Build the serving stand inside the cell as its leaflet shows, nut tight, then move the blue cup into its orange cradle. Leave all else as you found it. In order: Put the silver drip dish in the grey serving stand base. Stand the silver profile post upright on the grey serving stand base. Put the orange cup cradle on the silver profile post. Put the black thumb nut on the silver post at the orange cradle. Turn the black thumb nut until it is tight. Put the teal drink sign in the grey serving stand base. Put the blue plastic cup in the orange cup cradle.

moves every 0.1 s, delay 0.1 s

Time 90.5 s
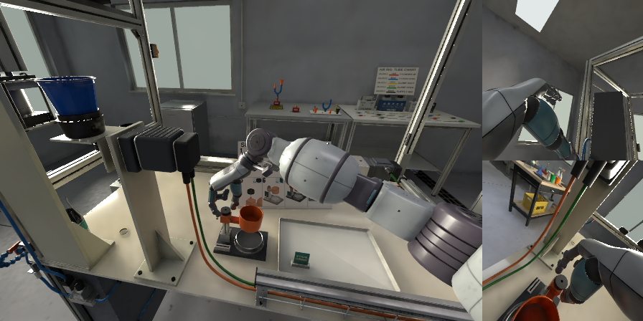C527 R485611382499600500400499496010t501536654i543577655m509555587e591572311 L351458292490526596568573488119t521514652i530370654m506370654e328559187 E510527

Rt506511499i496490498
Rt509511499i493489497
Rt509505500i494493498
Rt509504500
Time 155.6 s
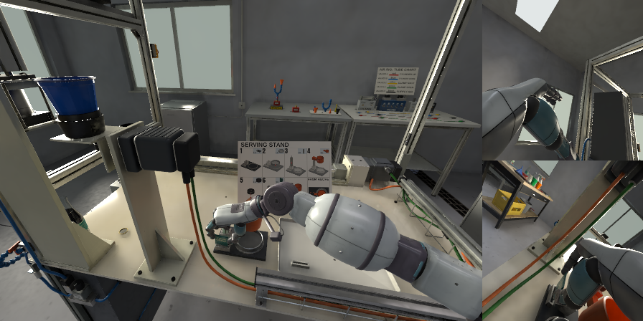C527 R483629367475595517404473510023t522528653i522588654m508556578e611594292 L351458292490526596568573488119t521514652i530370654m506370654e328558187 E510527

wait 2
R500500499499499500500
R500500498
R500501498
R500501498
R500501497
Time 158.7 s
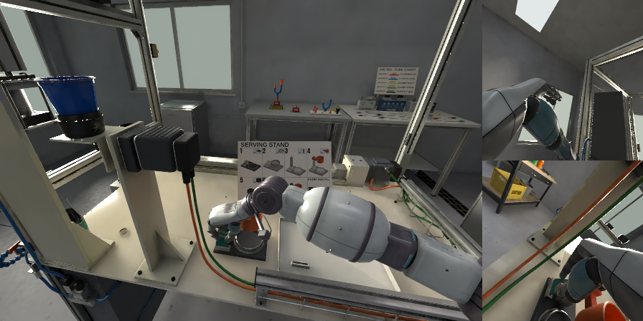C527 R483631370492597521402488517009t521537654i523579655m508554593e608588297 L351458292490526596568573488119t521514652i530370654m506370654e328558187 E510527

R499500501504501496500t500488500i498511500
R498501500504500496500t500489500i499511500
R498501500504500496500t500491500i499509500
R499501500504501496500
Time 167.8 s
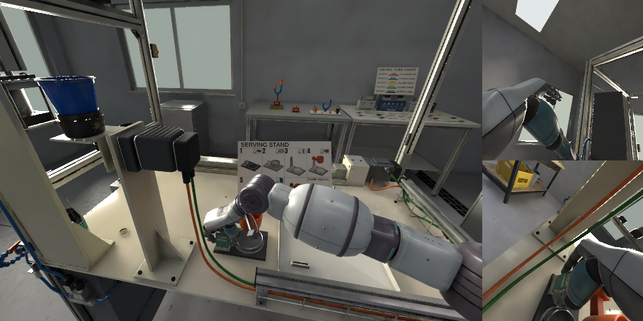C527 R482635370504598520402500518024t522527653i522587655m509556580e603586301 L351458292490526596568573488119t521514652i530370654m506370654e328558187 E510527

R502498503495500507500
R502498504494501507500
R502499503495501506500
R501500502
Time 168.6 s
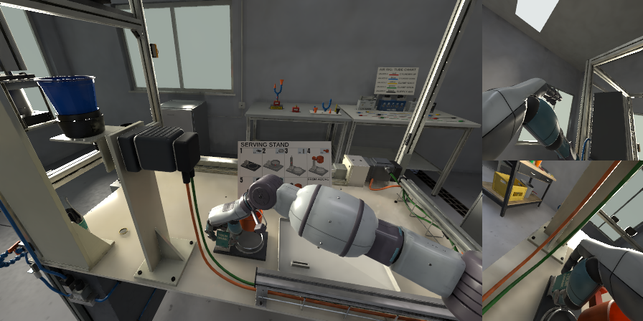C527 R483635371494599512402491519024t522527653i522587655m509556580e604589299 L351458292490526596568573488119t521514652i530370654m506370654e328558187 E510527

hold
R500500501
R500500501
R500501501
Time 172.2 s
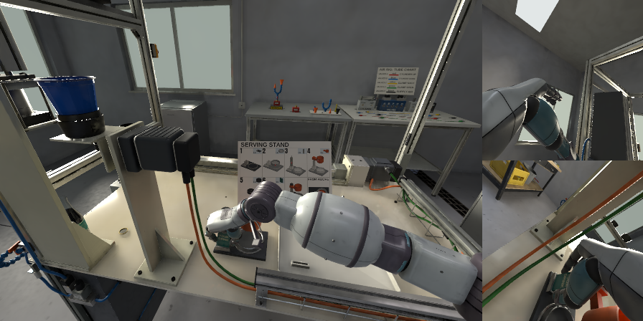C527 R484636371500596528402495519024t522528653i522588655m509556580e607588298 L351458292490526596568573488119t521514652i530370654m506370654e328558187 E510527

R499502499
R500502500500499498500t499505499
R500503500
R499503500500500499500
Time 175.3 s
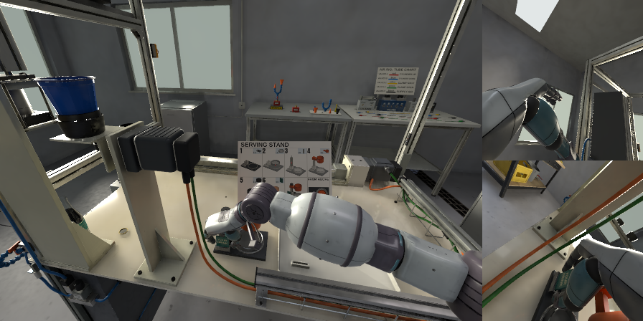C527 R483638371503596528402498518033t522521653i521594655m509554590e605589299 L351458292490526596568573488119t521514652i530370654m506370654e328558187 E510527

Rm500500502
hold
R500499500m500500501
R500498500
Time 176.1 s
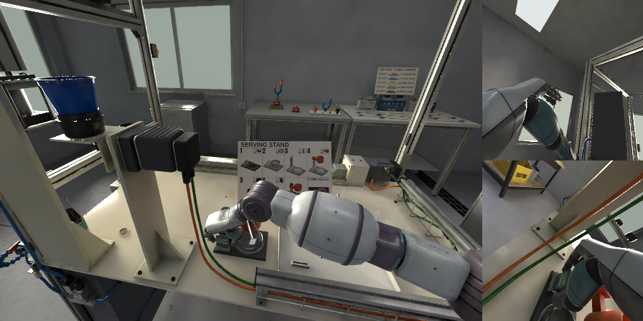C527 R483636371503596527402498518033t522521653i521595655m509554593e605588299 L351458292490526596568573488119t521514652i530370654m506370654e328558187 E510527

R501495499499500503500
R501495499499500504500
R500494499499500505500
R500493499499500507500
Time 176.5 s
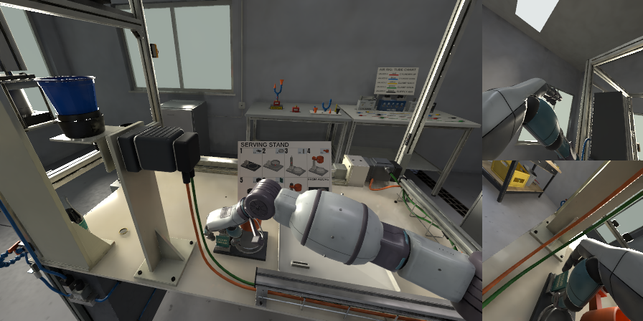C527 R483634371497597526402493518033t522521653i521595655m509554593e607589298 L351458292490526596568573488119t521514652i530370654m506370654e328558187 E510527

R501494499498500507500
R502495499499500507500
R501496499499500505500
R500498499499500503500
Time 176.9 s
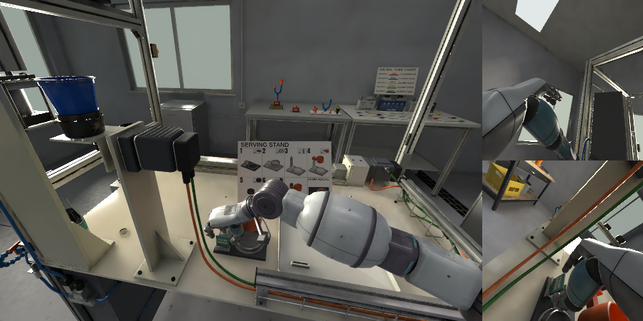C527 R483632370489596524403484519033t522521653i521595655m509554593e609591295 L351458292490526596568573488119t521514652i530370654m506370654e328558187 E510527

hold
R500500500500500501500
hold
hold
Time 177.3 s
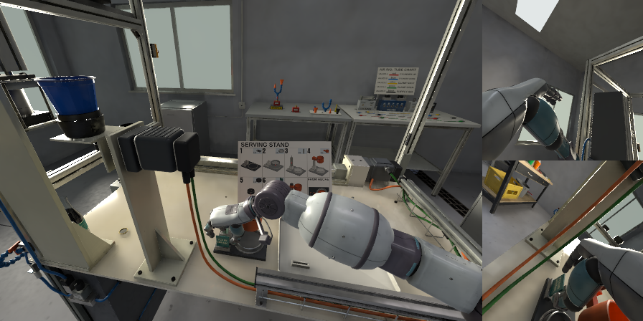C527 R483632370487596524403482519033t522521653i521595655m509554593e610591294 L351458292490526596568573488119t521514652i530370654m506370654e328558187 E510527

R500498500
R500494500
R502486499
R506478496
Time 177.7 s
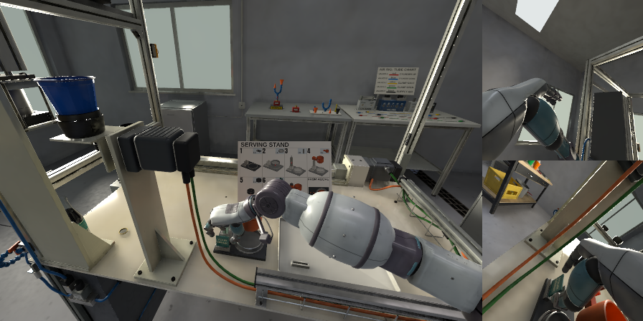C527 R483629370487596524403482518033t522521653i521595655m509554593e610590295 L351458292490526596568573488119t521514652i530370654m506370654e328558187 E510527

R514470491502500502500e518486493
R523465484503500504500
R529460480503502506500
R530456480501504507500
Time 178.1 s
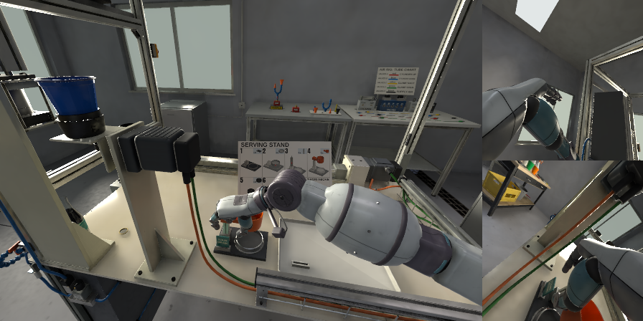C527 R491615364483595528405477519033t522521653i521595655m509554593e621586289 L351458292490526596568573488119t521514652i530370654m506370654e328559187 E510527

R528453484497508508500
R524451489493511509500e525483483
R520451493491514510500e521481487
R518450495490515510500
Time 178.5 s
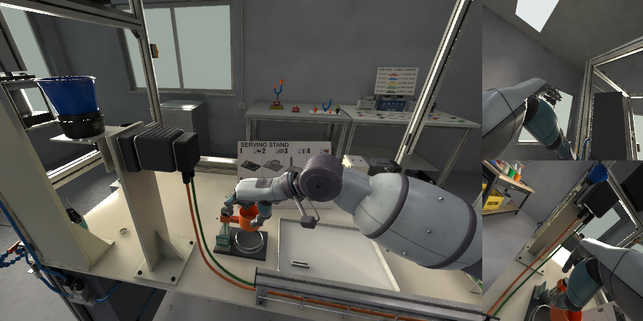C527 R501594359475594525412467535033t522521653i521595655m509554593e632579281 L351458292490526596568573488119t521514652i530370654m506370654e328558187 E510527

R514453495488515509500
R510455497487514508500
R503461499486514506500
R499464502485514505500
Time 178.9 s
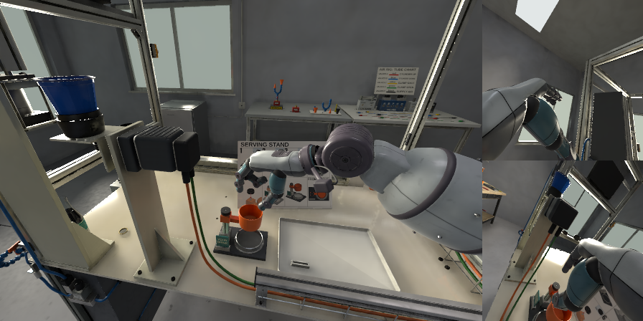C527 R505575357468594514426466558033t522521653i521595655m509554593e634572281 L351458292490526596568573488119t521514652i530370654m506370654e328558187 E510527

R496466503484513505500e493478514
R496466502484513505500e492477514
R496466501484513505500e492477513
R496466501484513505500
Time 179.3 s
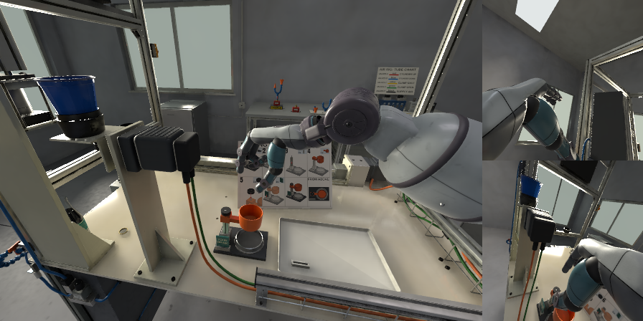C527 R503561357462592499442477578033t522521653i521595655m509554593e632563286 L351458292490526596568573488119t521514652i530370654m506370654e328558187 E510527

R497466502484513505500
R497467502484514505500
R494467501486514505500
R492466500488514505500
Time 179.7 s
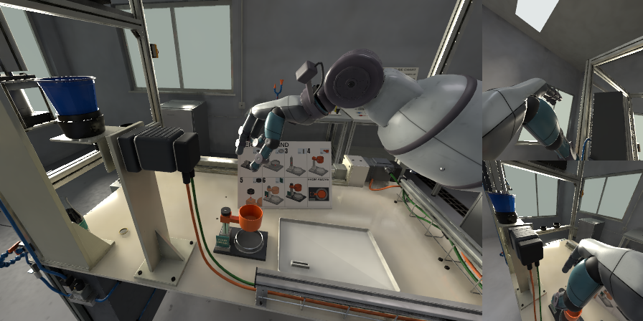C527 R501547357453587487460492591033t522521653i521595655m509554593e628555291 L351458292490526596568573488119t521514652i530370654m506370654e328558187 E510527

R486464497491515506500e491477510
R479463494494517508500e491475509
R474464492497518508500
R472463492499519508500
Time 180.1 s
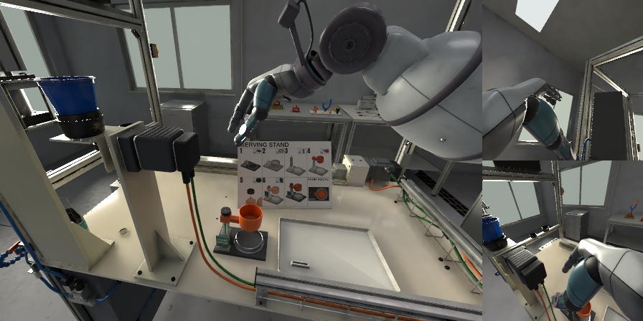C527 R493532355441580491484499599033t522521653i521595655m509554593e623545295 L351458292490526596568573488119t521514652i530370654m506370654e328558187 E510527

R470464492500519508500
R469463491500520509500
R467465491500519509500
R464467492500518508500
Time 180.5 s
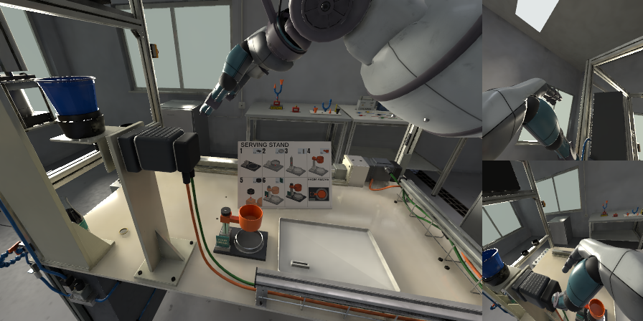C527 R480516353431572509512499599033t522521653i521595655m509554593e614534302 L351458292490526596568573488119t521514652i530370654m506370654e328558187 E510527

R458473494501515508500e459470520
R450479495501513507500e454472522
R444485497502511507500e448475521
R441487498502510507500e443478520
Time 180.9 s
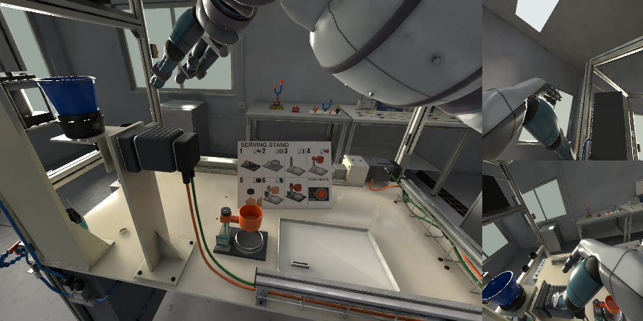C527 R460506351427564524531500595033t522521653i521595655m509554593e595522310 L351458292490526596568573488119t521514652i530370654m506370654e328558187 E510527

R441489497503509506500e444480517
R444489497503508506500e443483514
R454491497502507505500e451484509
R468494498502505504500
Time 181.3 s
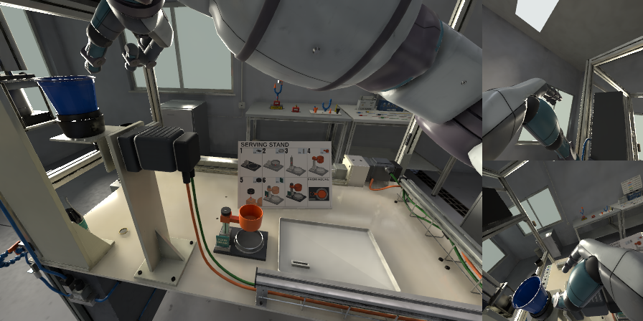C527 R438501351425557534541500591033t522521653i521595655m509554593e572514316 L351458292490526596568573488119t521514652i530370654m506370654e328558187 E510527

R483496499
R494499500
hold
hold
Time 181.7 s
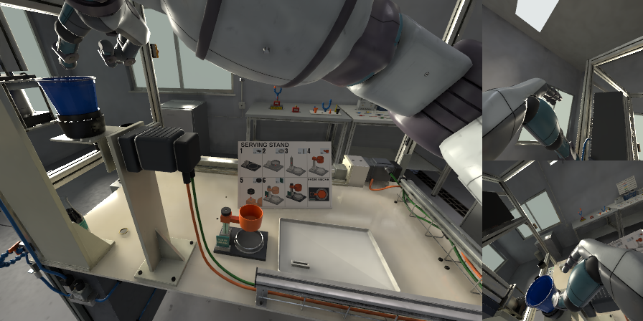C527 R433500350424555536543500590033t522521653i521595655m509554593e567513317 L351458292490526596568573488119t521514652i530370654m506370654e328559187 E510527

hold
Rt500499500i500502500m500500502
Rt499491502i501511502m499499514
Rt499478502i501523501m498516541
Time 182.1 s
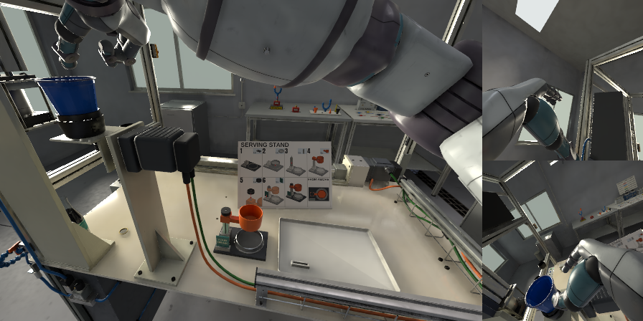C527 R433500350424555536543500590037t521519654i522599656m508553597e567513317 L351458292490526596568573488119t521514652i530370654m506370654e328559187 E510527

Rt500474500i505525499m497554556
Rt501476496i506520497m498565542
Ri506513498m499551517
Rm500526501
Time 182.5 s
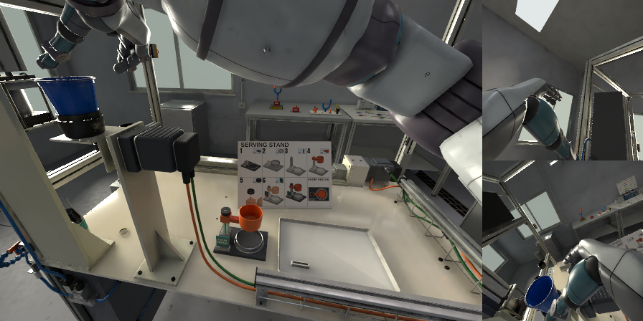C527 R433500350424554536543500590113t522489653i528628654m505616655e567513317 L351458292490526596568573488119t521514652i530370654m506370654e328559187 E510527

Rm500514500
hold
hold
hold
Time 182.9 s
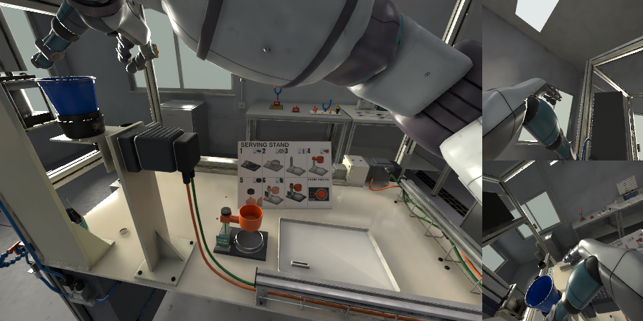C527 R433500350424554536543500590119t522486652i529627655m505630655e567513317 L351458292490526596568573488119t521514652i530370654m506370654e328559187 E510527

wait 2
R497503502t500501501i501502500m500499500
R492506504t500500501i501503499m500500499
R485511507
R479514510
R475517511e480505504
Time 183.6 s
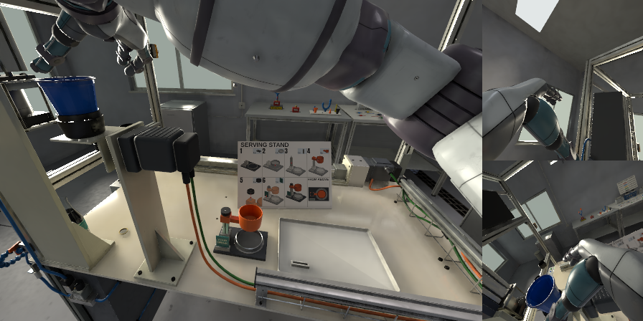C527 R429503353424555536543500590119t522487652i530629654m505630654e562516318 L351458292490526596568573488119t521514652i530370654m506370654e328558187 E510527

R474517512m500500501e479503503
R475517511500501501500e480504503
R477516511e483498501
R480513509e487485497
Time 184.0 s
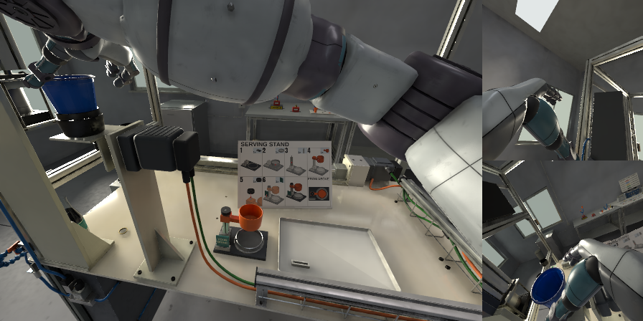C527 R418510357424554536543500590119t522487652i530629654m505630655e554516319 L351458292490526596568573488119t521514652i530370654m506370654e328558187 E510527

R484512507e491480495
R489509505e494482495
R494506503e498487496
R498502502
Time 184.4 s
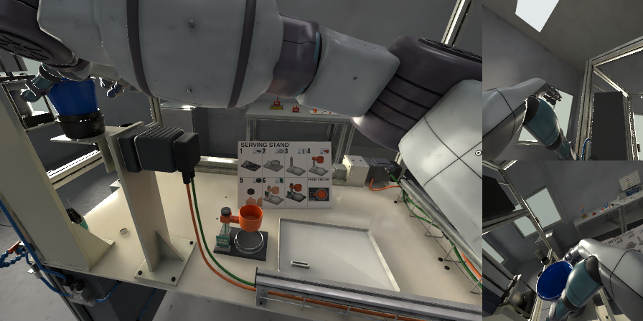C527 R412515360424554537544500590119t522487652i530629654m505630655e552509317 L351458292490526596568573488119t521514652i530370654m506370654e328559187 E510527

hold
R500500501
hold
Rt500501500i500495501m500499500
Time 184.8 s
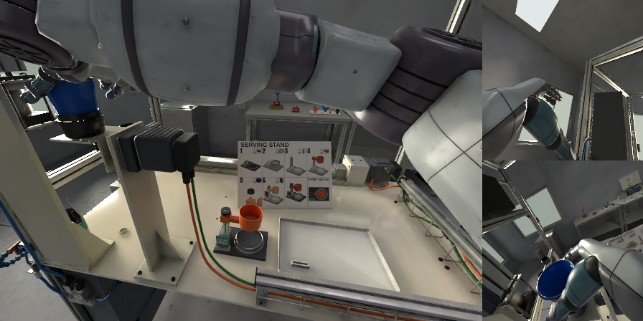C527 R411515361424554537544500590119t522487652i530629654m505630655e551509317 L351458292490526596568573488119t521514652i530370654m506370654e328559187 E510527

Rt500504501i500492501m500496500
Rt500505501i500493501
Rt500507501i500495500m500496500
Rt500507501i500496500m500496500
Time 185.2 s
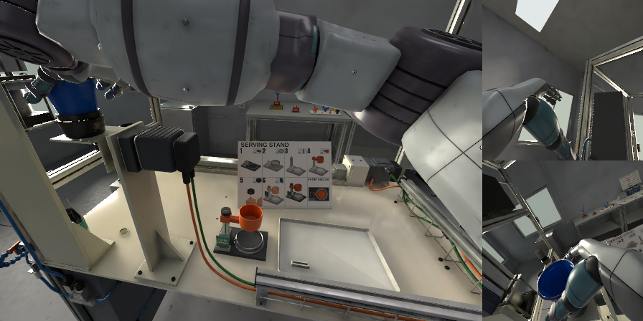C527 R411515361424554537544500590110t522492653i530620655m505626655e551509317 L351458292490526596568573488119t521514652i530370654m506370654e328559187 E510527

Rt499505500i500496500m500496500
Rt499504500i500496500m500496500
Rt500503500i500496500m500496500
Rt500504500i500496500m500496500
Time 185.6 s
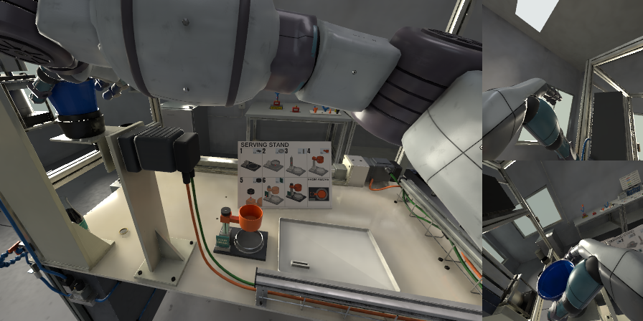C527 R411515361424554537544500590099t521499653i530615655m506621655e551509317 L351458292490526596568573488119t521514652i530370654m506370654e328559187 E510527

Rt500504500i500496500m500495500
Rt500504500i500496500m500495500
Rt500503500i500496500m500495500
Rt500503500i500496500m500495500
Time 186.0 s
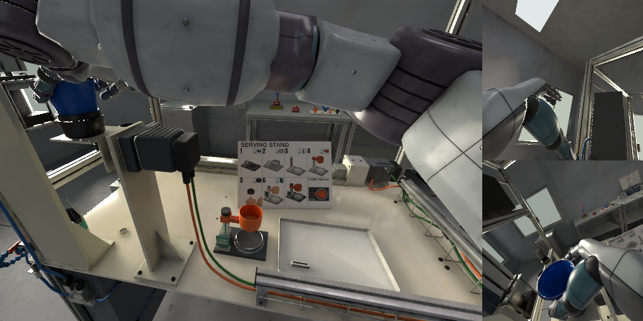C527 R411515361424554537544500590088t521503654i530610655m506614655e551509317 L351458292490526596568573488119t521514652i530370654m506370654e328559187 E510527

Rt500503500i500496500m500495500
Rt500503500i500496500m500495500
Rt500498500i500496500m500495500
Ri500501500m500495500
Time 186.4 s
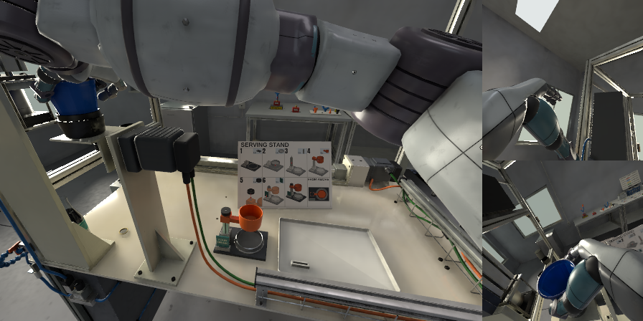C527 R411515361424554537544500590082t521505654i530606655m506608655e551509317 L351458292490526596568573488119t521514652i530370654m506370654e328559187 E510527

Ri500501500m500495500
Rm500495500
Rt500499500m500495500
Rm500495500
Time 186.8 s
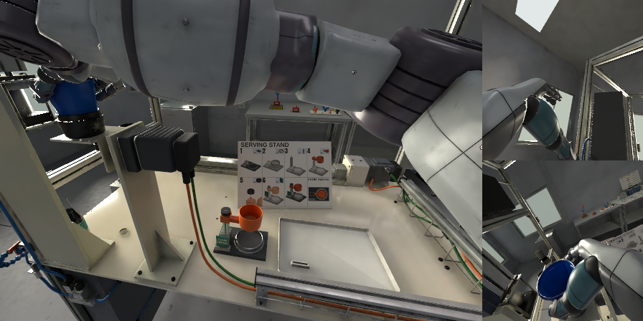C527 R411515361424554537544500590081t521503654i530607655m506602655e551509317 L351458292490526596568573488119t521514652i530370654m506370654e328559187 E510527

Rm500499500
Rt500505500i500497500m500499499
Rt500510500i500494500m500498499
Rt500512500i500493500m500496499
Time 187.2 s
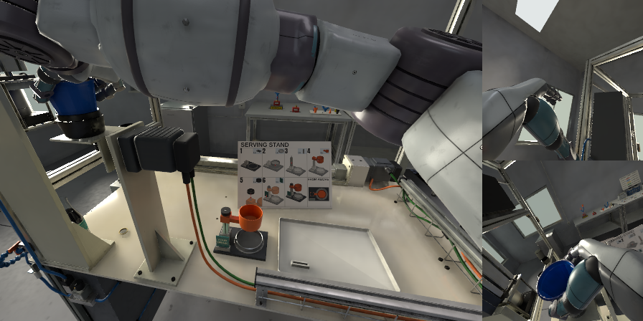C527 R411515361424554537544500590078t521505653i530605655m506602654e551509317 L351458292490526596568573488119t521514652i530370654m506370654e328559187 E510527

hold
Rt500511500i500492499m500493499
Rm500492499
Rt501511500i500492500
Rt501512500
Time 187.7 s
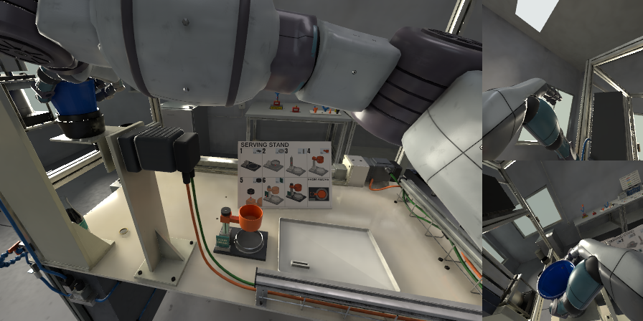C527 R411515361424554537544500590074t521506653i530602654m506600654e551509317 L351458292490526596568573488119t521514652i530370654m506370654e328559187 E510527

R500497500e500491497
R500492500e502483494
R501483499e502476491
R501475499e501485494
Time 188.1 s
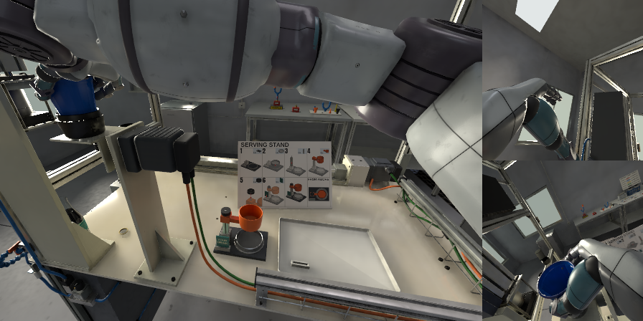C527 R411513361424554537544500590073t522507653i530601655m506599654e552503315 L351458292490526596568573488119t521514652i530370654m506370654e328559187 E510527

R505468500
R511469504500499499500
R525476507500497500500
R539486509500496501500e540505498
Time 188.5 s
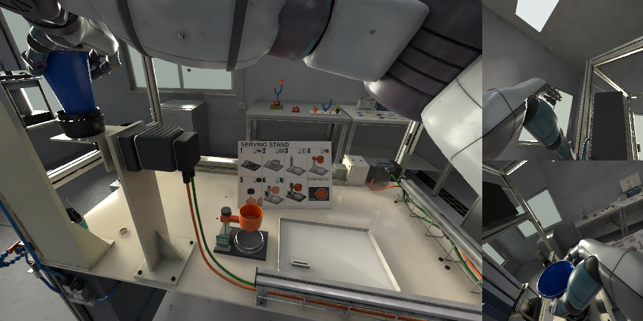C527 R415500362424555536543500590072t522507653i530601655m506599654e556500313 L351458292490526596568573488119t521514652i530370654m506370654e328558187 E510527

R551495512500495501500e552511497
R556499514500495501500e556515495
R557502514500495501500e557519493
R556501514500495500500e556519490
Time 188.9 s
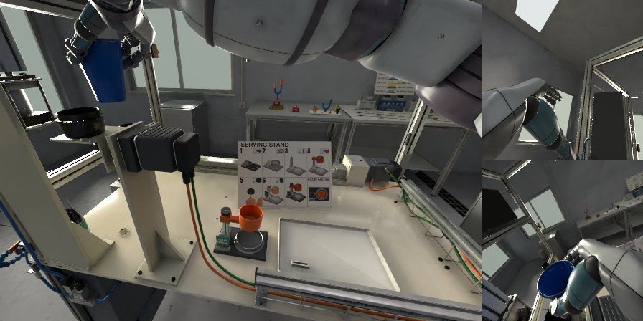C527 R435498366422554531537500593072t522507653i530601655m506599654e578506311 L351458292490526596568573488119t521514652i530370654m506370654e328559187 E510527

R556501514500494500500e554519487
R556503513499494500500e552521485
R556507512499495501500t499511500e548522484
R554511512500497501500e545523483
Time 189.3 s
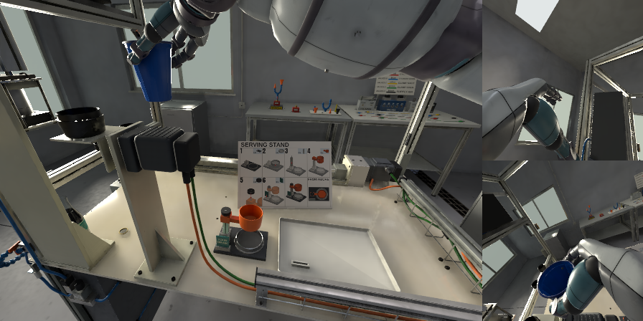C527 R458499371419554525530501596072t522507653i530601655m506599654e600514306 L351458292490526596568573488119t521514652i530370654m506370654e328558187 E510527

R551519511500498500500e543525482
R548527509e541527481
R547530507e540527479
R547532507e537529478
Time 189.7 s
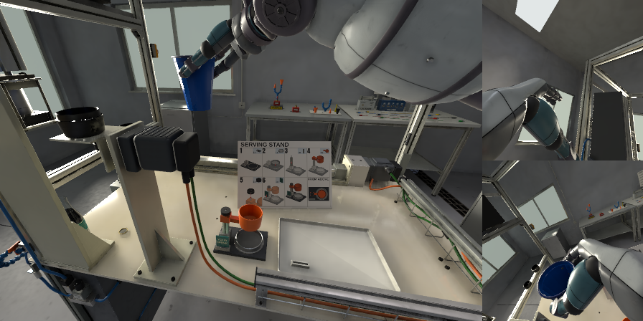C527 R479508376419554523527500596072t521507653i530601655m506599654e617525298 L351458292490526596568573488119t521514652i530370654m506370654e328559187 E510527

R547533507e536528476
R544533507e533524475
R537540506e529527477
R527543503e522527481
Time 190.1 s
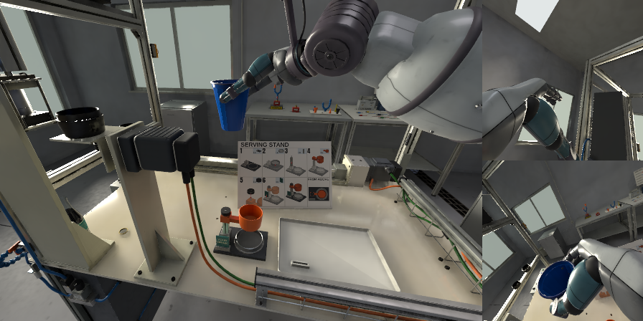C527 R498522378419554523527501596072t521507653i530601655m506599654e631536288 L351458292490526596568573488119t521514652i530370654m506370654e328558187 E510527

R516550501e517530485
R509555500e511531489
R506558499500500501500e510533489
R506557499e508532489
